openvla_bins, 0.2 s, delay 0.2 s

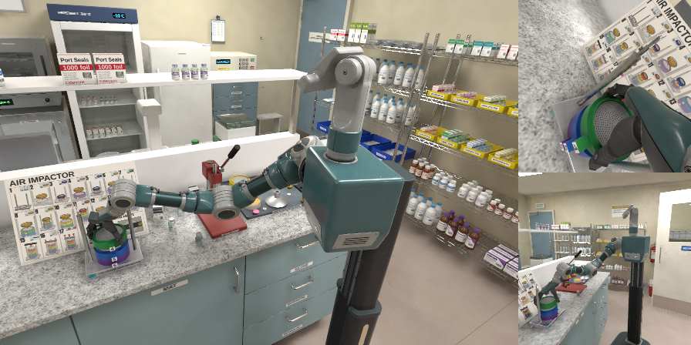R -508 226 1014, 0 89 45, -92 -18 35, 96, tips 7 -4 124, 31 109 119, 4 117 116, -21 113 115, -31 122 88. Base. Camera 789, 5 -89 -45

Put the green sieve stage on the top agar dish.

128 130 129 128 129 129 231 128 128 128 128 128 128 128 128 128 128 128 128 128 128 128 128 128 128
